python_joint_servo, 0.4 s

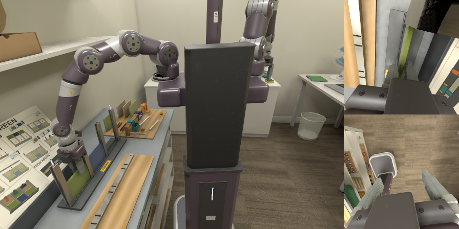R joints 35 18 18 125 0 19 -35, 295 -354 334, 0 0 -100, 0 -100 0, 94. L joints 121 68 25 60 0 28 50, -175 584 110, 1 -1 -100, 16 99 -1, 20. Torso joints 919. Base. Camera -781 145 683, 88 3 -47, 0 -100 -5
right.servo_j([0.617, 0.310, 0.314, 2.190, 0.001, 0.329, -0.617])
right.gripper.move(0.094)
left.servo_j([2.108, 1.189, 0.431, 1.041, 0.003, 0.489, 0.868])
left.gripper.move(0.020)
torso.move(0.919)
base.move(0.000, 0.000, 0.000)

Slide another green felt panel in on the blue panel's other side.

right.servo_j([0.617, 0.311, 0.315, 2.189, 0.001, 0.328, -0.618])
left.servo_j([2.106, 1.041, 0.450, 1.145, 0.003, 0.514, 0.862])
